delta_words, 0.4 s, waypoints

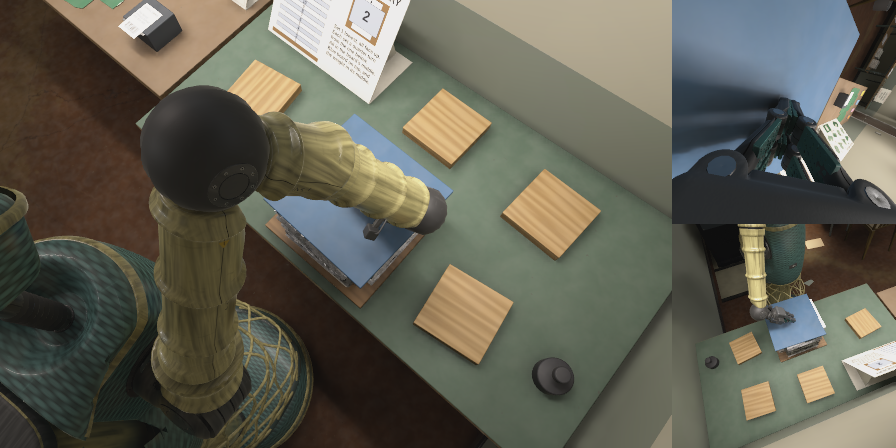R -19 949 430, -52 71 48, -52 -71 48, 0. Base. Camera 1160, -6 93 35, 100 7 0

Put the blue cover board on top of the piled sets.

R left 12 down 3 away 14 ccw 1 open 1 B500500500
